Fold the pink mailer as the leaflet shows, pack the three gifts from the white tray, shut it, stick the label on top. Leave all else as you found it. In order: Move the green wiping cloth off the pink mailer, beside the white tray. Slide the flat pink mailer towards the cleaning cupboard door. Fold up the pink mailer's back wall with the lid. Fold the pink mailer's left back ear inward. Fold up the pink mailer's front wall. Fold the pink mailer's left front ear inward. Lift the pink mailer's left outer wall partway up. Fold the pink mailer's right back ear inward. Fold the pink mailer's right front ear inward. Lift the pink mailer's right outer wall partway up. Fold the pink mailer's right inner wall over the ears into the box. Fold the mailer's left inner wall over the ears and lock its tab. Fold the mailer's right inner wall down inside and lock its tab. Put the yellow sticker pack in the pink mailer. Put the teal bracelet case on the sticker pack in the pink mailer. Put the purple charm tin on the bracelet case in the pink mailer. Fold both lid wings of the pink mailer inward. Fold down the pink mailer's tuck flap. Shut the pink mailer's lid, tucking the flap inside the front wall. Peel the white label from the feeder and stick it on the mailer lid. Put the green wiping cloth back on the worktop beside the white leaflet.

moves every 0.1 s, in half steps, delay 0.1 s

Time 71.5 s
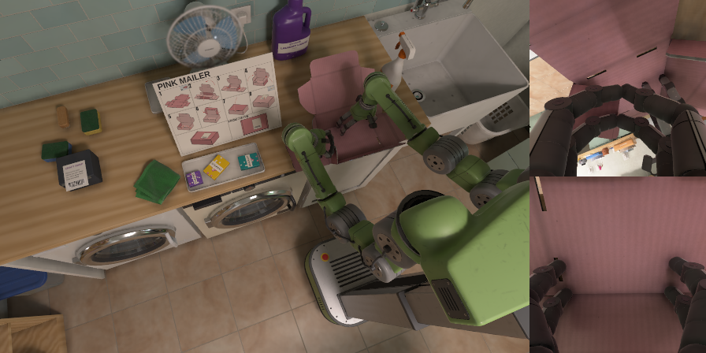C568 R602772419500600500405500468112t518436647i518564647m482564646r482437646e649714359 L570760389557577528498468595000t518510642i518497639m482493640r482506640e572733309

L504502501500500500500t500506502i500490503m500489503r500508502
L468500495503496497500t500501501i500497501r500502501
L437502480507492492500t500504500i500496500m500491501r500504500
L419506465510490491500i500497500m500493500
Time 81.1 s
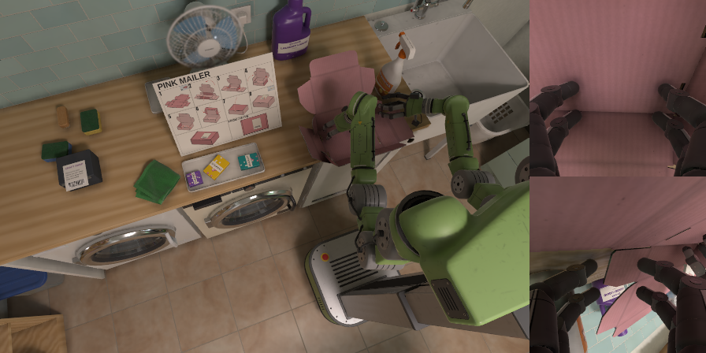C568 R632767439420550534448473419042t518471647i518529647m482529647r482471647e679735341 L585771413494598520405501469085t518551646i518450646m482450647r482550647e586723324

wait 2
R496500505
Li500498502
R497502503
Li500497502
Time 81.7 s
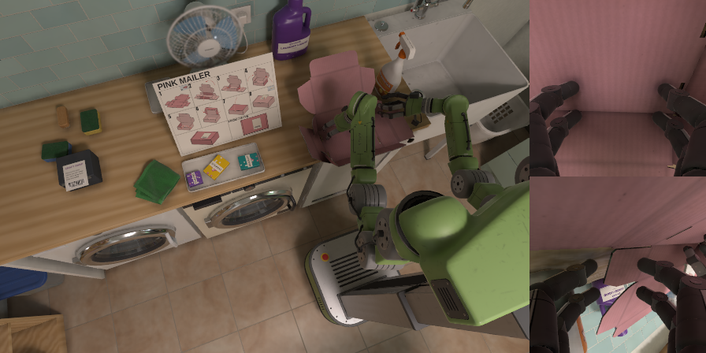C568 R632767440420550534448473419042t518471647i518529647m482529647r482471647e679734342 L585771413494598520405501469085t518551646i518450646m482450647r482550647e586723324

R499500502
R497500503
R479498505498500499500 Lt500499501
R464496506494500498500t500502500i500498500m500499500r500501500
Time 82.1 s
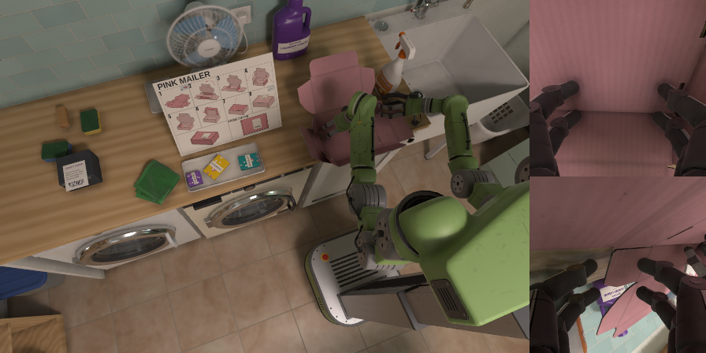C568 R631767440420550534448473419042t518471647i518529647m482529647r482471647e679735342 L584771413495598520405501469085t518551647i518450647m482450647r482550647e586723324

R465490503492502499500t500501500i500499500 Li500496501
R472484494487504500500t500503500i500497500m500497500r500503500
R487476483478510501500t500504499i500495499m500495499r500505499
R496466475472514501500t500510497i500487497m500488497r500512497
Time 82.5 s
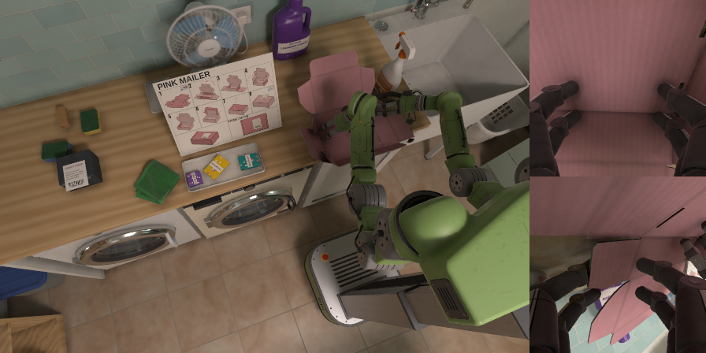C568 R625764439421553532446466423039t518472647i518527647m482528647r482472647e677733343 L584771413494598520405501469085t518550647i518450647m482450647r482550647e586723324

R489464466473516499500t500516495i500479493m500479493r500521493e496494475
R475466462478516496500t500517494i500477491m500477491r500523491 Lt500499500
R462474463487512493500t500495502i500508503m500507503r500493503 Li500496501
R456482470496508492500t500488504
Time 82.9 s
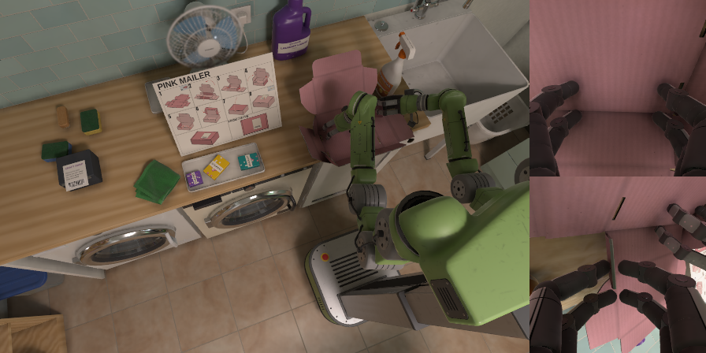C568 R621757431426560531437455437003t518487643i518506640m482507640r482493640e677732338 L584771413495598520405501469085t518550647i518450647m482450647r482550647e586723325

R457492478500506494500t500486505i500517506m500516506 Li500496501
R462498489501504496500t500492502
R467502492501504496500
R472502494501504496500t501496500i500503500m500503500r500496500
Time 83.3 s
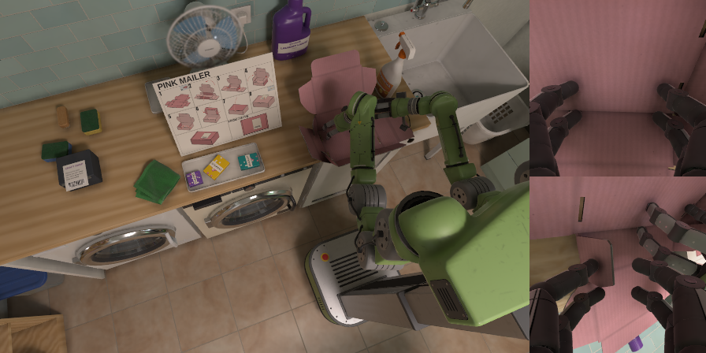C568 R613755427430563535432458440037t518471648i518524647m482524647r482476647e675731333 L584771412495598520405501469085t518550647i518450647m482450647r482550647e586723324

R498486495t501496500i500504500m500504500r500495500
R527470495498500499500t501498499r500496500 Li500496501
R547466493490504503500t500500499r500498500
R554474491482510509500t500502499 Lt500500501
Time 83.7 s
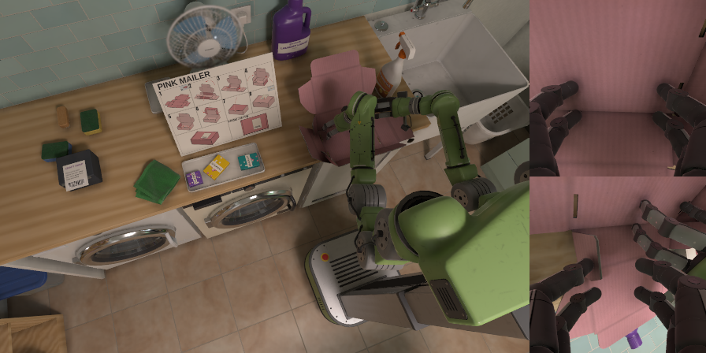C568 R615751425432564535430459441045t519467647i518527647m482527647r482472647e675731332 L584771412495598520405501469085t518550647i518449647m482450647r482550647e586723324

R548490491475514510500t499504499
R539506492471514511500t499504500
R534514495469516510500
R534516493469516510500t500502500
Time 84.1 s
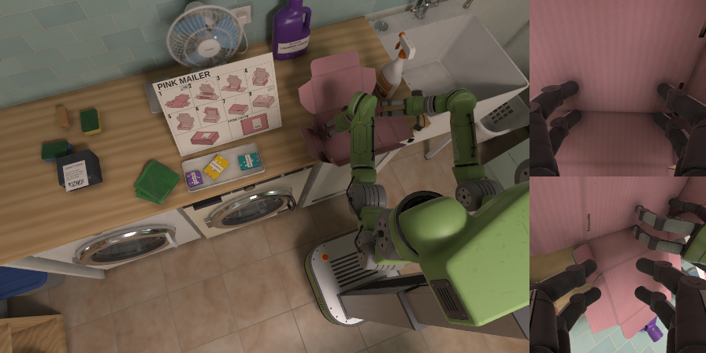C568 R625750423430565530429443458041t518471647i518528647m482528647r482472647e677728330 L584771412494598520405501469085t518550647i518450647m482450647r482550647e586723325

R534514493469516510500 Lt500501500
R534514493468518508500
R534514493468518508500
R534516493469516508500
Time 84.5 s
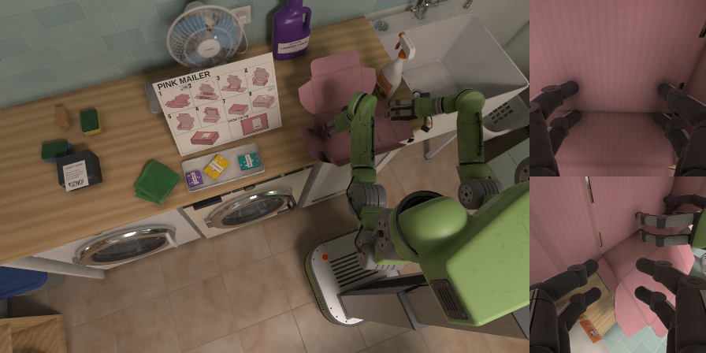C568 R633752421429566524430431483040t518472647i518528647m482528647r482472647e678726331 L584771412494598520405501469085t518550647i518450647m482450647r482550647e586723324

R534516493468516508500
R534516493468516506500
R534514493468518506500 Lt500501500i500495501
R533516490468518506500
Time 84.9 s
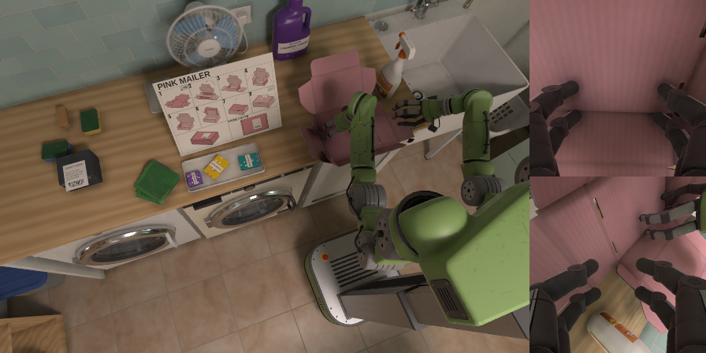C568 R641756419428567517433426509040t518472647i518528647m482528647r482472647e679724332 L584771412495598520405501469085t518550647i518450647m482450647r482550647e586723324

R532514492469518504500
R532514492467516503500
R531514490467516503500
R529518485467518503500 Li500495500
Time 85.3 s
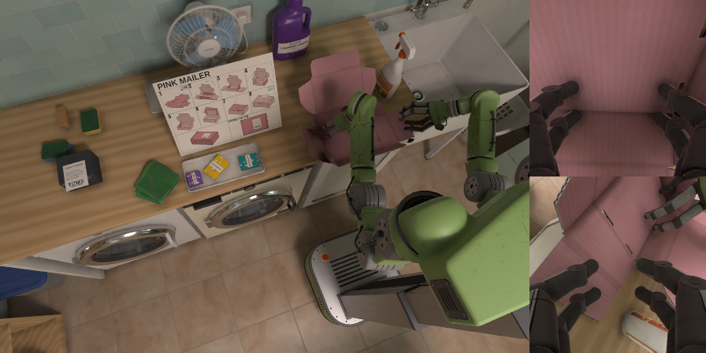C568 R648758416427568511439429535040t518472647i518528647m482528647r482472647e681722334 L584771413495598520405501469085t518550646i518450647m482450647r482550647e586723324

R521518478470518502500
R514520471468516501500
R509518467468518501500 Li500494501
R509518467468518501500
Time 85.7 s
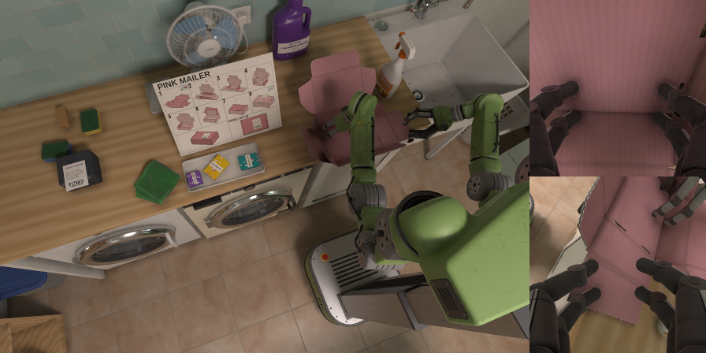C568 R653762410427568504447439559040t518472647i518528647m482528647r482472647e681720333 L584771413494598520405501469085t518551646i518450646m482450647r482550647e586723324

R509520467468516499500e500502489 Le501508492
R508518471470516500500e500508489 Le501506492
R506514477477512500500e499502491
R505512485484508498500e499496496
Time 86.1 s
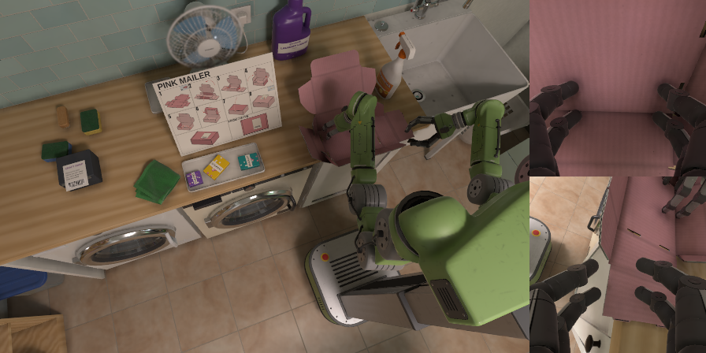C568 R655766403426568498456454578040t518472647i518528647m482528647r482472647e681720330 L584771413494598520405501469085t518551646i518450646m482450647r482550647e586722324

R503508492492504499500e501500498
hold
R497500501
hold
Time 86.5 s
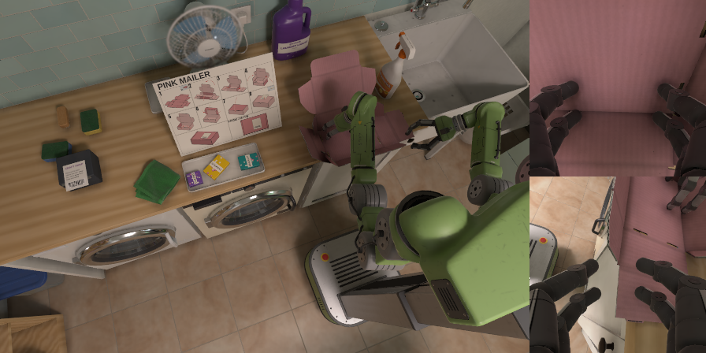C568 R656767401427568497458459581040t518472647i518528647m482528647r482472647e681720330 L584771413494598520405501469085t518551646i518450646m482450647r482550647e586722324

R496500501 Lt500500501
R480502495 Li500494502
R461504490
R451502493
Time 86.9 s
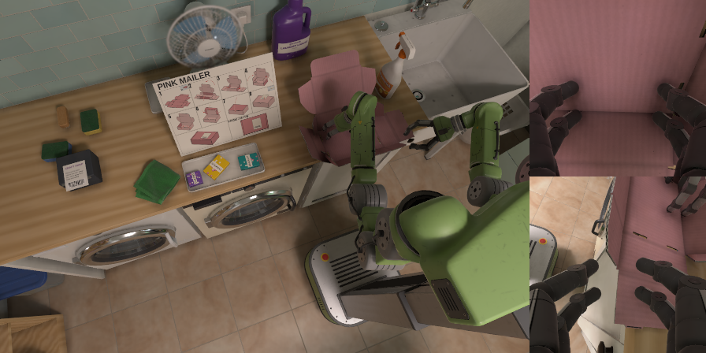C568 R653767400427568497458459581040t518472647i518528647m482528647r482472647e681720329 L584771413494598520405501469085t518551647i518450647m482450647r482550647e586722324

R452494504499500497500 Li500493501
R459482526499498496500
R466472543498496493500t500503500i500497500m500497500r500503500 Lt500501500
R461470544497494490500t500504499i500495499m500495499r500505499e497496545 Le503508492
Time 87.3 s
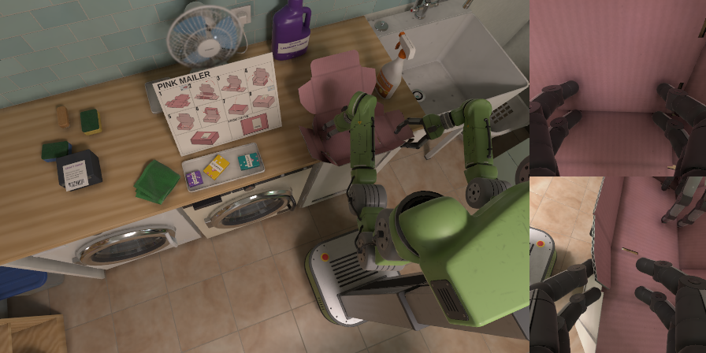C568 R643765403429570496456460581040t518472647i518528647m482528647r482472647e679720328 L584771412495598520405501469084t518550647i518450647m482450647r482550647e586722324

R450472533500494489500t500512496i500483495m500483495r500517495
R445480517500494489500t500521493i500472489m500472489r500528489 Li500493500
R446488504499494491500t500528487i500463480m500464480r500536480
R451496495498494493500t500518492i500477488m500477488r500523488
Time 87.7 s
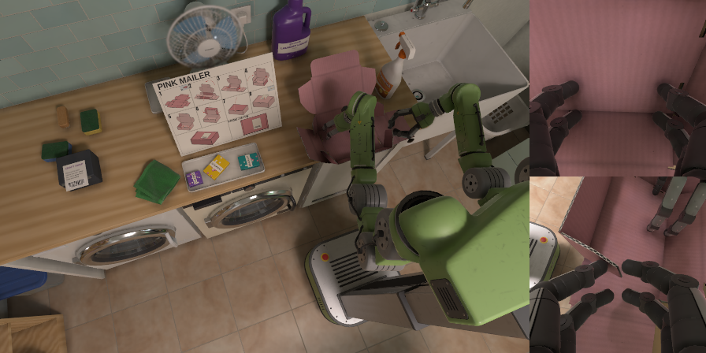C568 R633760408435575491449465579004t518487642i518507640m482507640r482493640e678718337 L584771412495598520405501469085t518550647i518450647m482450647r482550647e586722324

R459500490498496495500t500487507i500520509m500516508r500485508
R469502487498496495500t500487507i500521510m500517508r500483508
R476504489t500487505i500520508m500517506r500483506
R503502503500502500500t500492502
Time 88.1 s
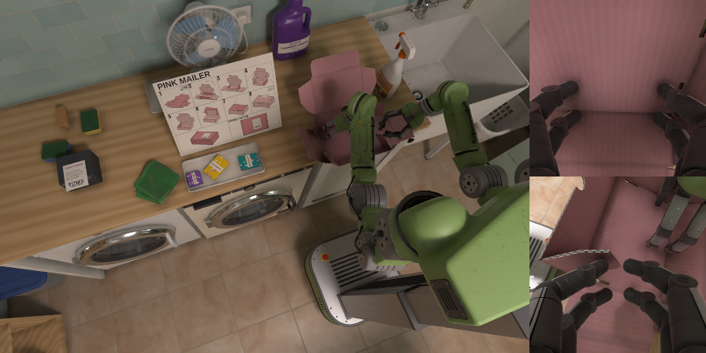C568 R625759406439578488445469577020t518481646i518518646m482517646r482483646e676717338 L584771412495598520405501469085t518550647i518449647m482450647r482550647e586721324

R538500518502504505500r500497501 Lt500502500
R571502521502506511500t500494500i500503499m500503500r500497500
R587506518505506515500i500502500r500498500
R574502518513496511500t500500499
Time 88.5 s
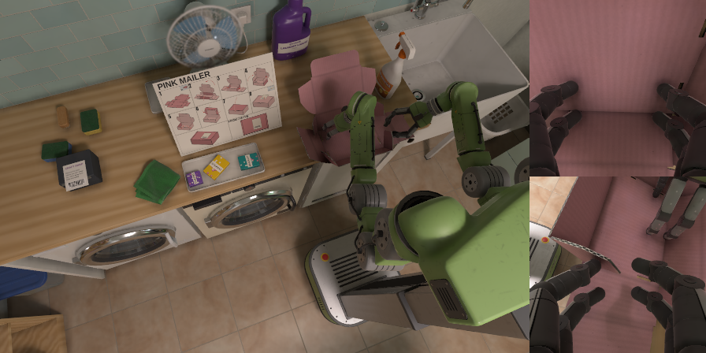C568 R635760409434574491450464579034t518474647i518523646m482524646r482476646e677718338 L584771412495598520405501469085t518550646i518449646m482450647r482550647e586721324

R554494521521484505500
R539488522525478502500t500503500
R533486520525476502500
R532488518527476503500
